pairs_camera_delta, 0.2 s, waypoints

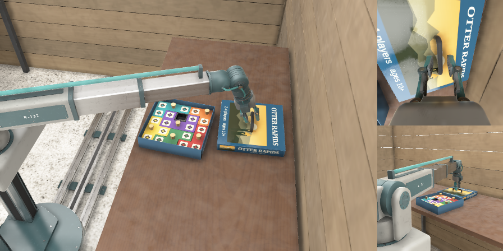R 247 -32 1436, 35 57 74, 93 -15 -33, 32. Camera 1072, 1 -70 -71

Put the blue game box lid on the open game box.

position x=+3 y=+6 z=+7 rotation rx=+0.0 ry=+0.1 rz=-0.1 grip=-32
